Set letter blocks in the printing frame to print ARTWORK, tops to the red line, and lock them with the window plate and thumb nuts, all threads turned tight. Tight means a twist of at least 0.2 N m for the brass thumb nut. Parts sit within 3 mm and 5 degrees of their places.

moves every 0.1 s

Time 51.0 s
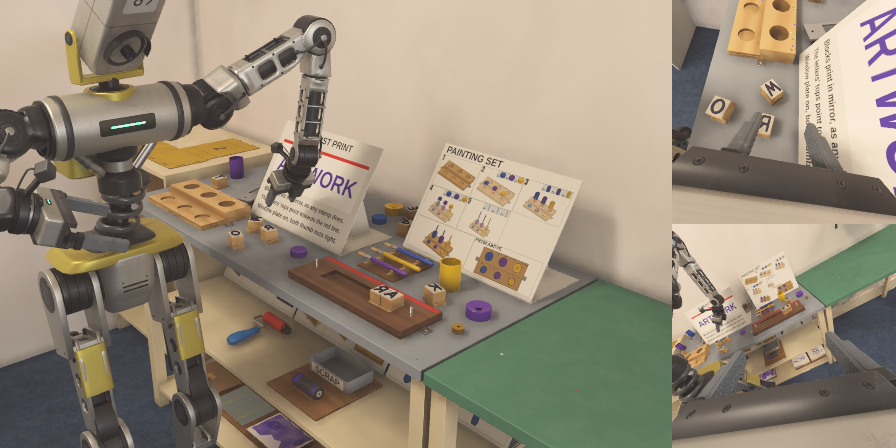C521 R409610528577538552549518414110e320632526 L461666714465576555584500554060e489553683

B426500500
B426500500
B427500500
B429500501
B432500501
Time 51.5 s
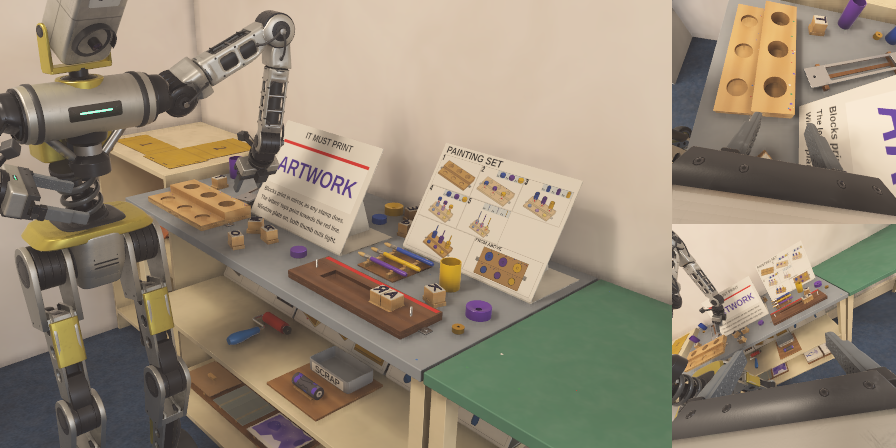C521 R384610558576538552549518415110e294632556 L435666744465576555584500554060e463553713

B434500500
B437500500
B441500500
B446500500
B450500500
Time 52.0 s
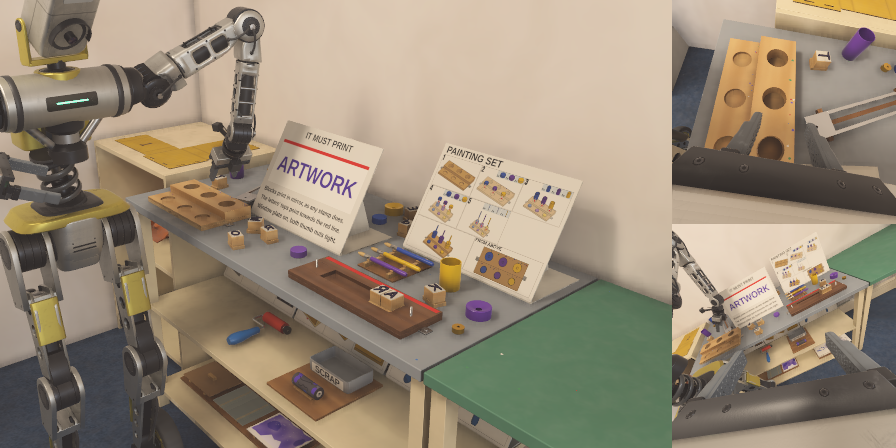C521 R363610582577538552549518415110e273632582 L415666768465576555584500554060e442553738

B454500500
B458500500
B464500500
B470500501
B476500501
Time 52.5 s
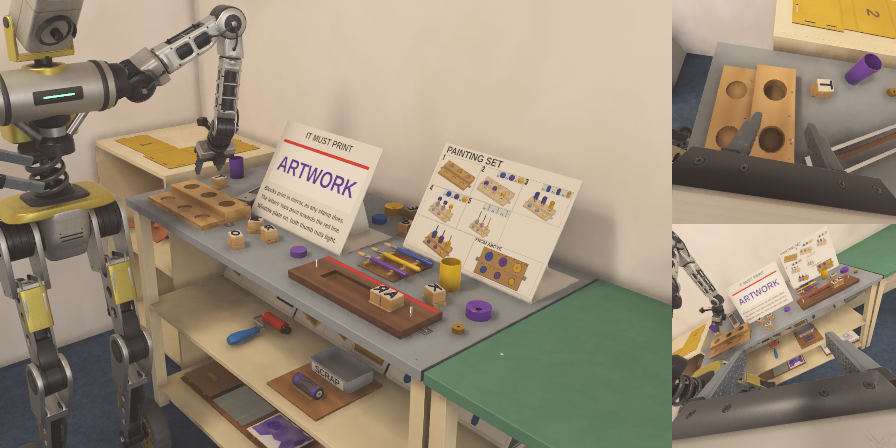C521 R351610597576538552549518415110e260632598 L402666783465576555584500554060e428553754

B481500500
B487500500
B493500500
hold
hold
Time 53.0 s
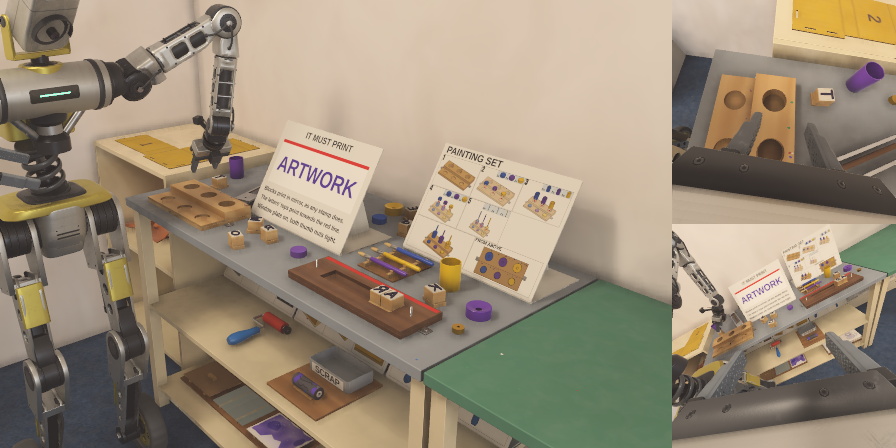C521 R347610601576538552549518415110e256632602 L399666787465576555584500554060e424553759

hold
hold
hold
L503501509
L506503520
L508505534500499500500
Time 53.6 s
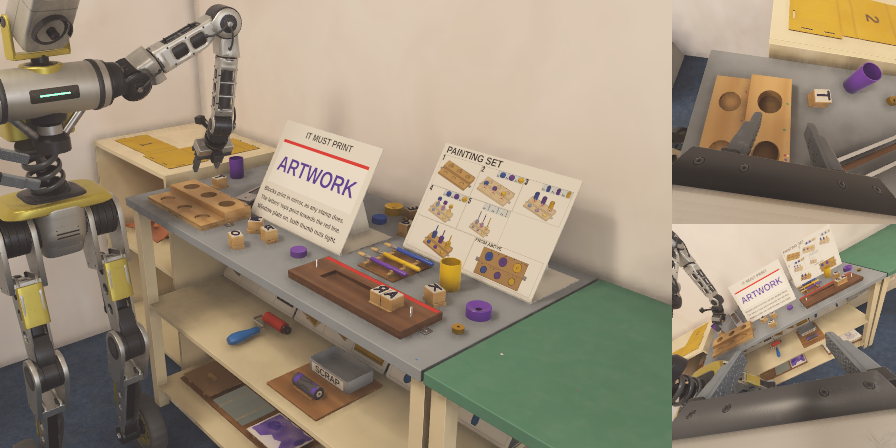C521 R348610601576538552549518415110e256632602 L400667791465576555584500554060e425553759

L509507544500497500500
L508509550500493500500
L506511550500490500500
L504514545500489499500
L502518538500490500500
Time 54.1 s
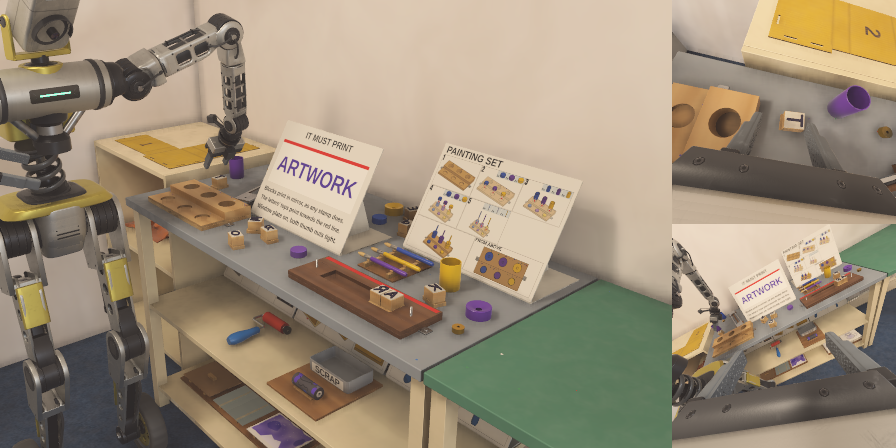C521 R348610601576538552549518415110e256632602 L404672816458576549576500565060e424562767

L500520525500493500500
L500518512
L500511504
hold
hold
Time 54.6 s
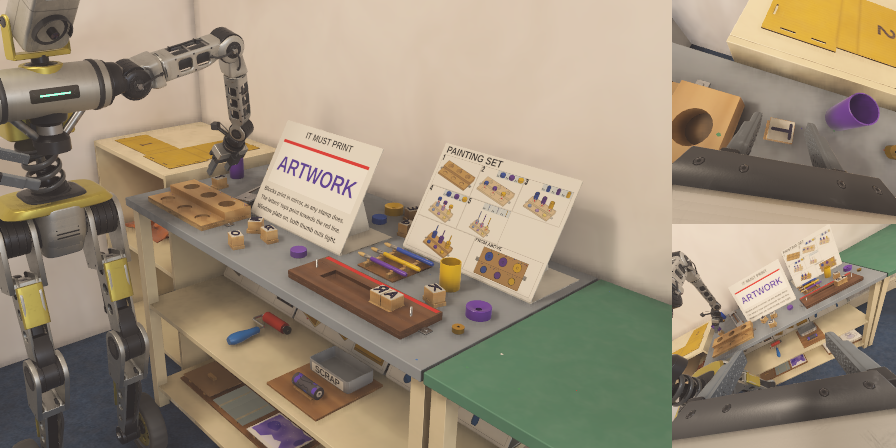C521 R348610601576538552549518415110e256632602 L404680823455576546571500570060e423570772

hold
hold
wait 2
L500501500
L500503500
L500505500
